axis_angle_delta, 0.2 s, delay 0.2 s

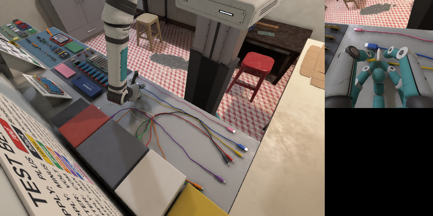R 415 -151 37, -61 -43 -67, 33 63 -70, 23, tips 0 -29 146, 28 -9 147, 6 7 146, 12 -17 93, -8 -3 146. Base. Camera 717 393 669, -40 -44 -80, -72 70 -3

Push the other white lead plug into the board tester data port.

position: 0.8 -1.4 0.5; rotation: 0.10 0.09 0.99 16.6; gripper: 2.1; thumb: 0.0 0.0 0.0; index: 0.0 0.0 0.0; middle: -0.2 -0.1 -0.1; ring: 0.0 0.0 0.0; little: 0.2 0.1 -0.1
base: 0.0 0.0 0.0
